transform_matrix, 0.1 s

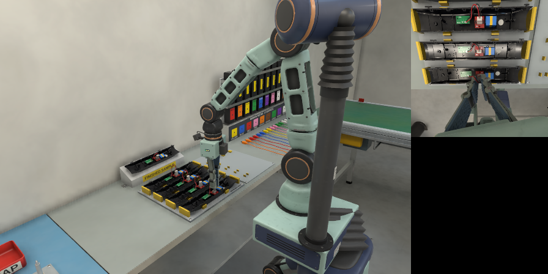R 347 50 866, 0 0 -100, 25 -97 0, 10. Base. Camera -306 800 1448, 63 -68 -37, -74 -67 -3
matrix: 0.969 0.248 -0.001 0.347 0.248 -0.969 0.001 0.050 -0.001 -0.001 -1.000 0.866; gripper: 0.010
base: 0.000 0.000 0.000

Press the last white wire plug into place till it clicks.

matrix: 0.999 0.042 -0.001 0.348 0.042 -0.999 0.001 0.050 -0.001 -0.001 -1.000 0.866; gripper: 0.000
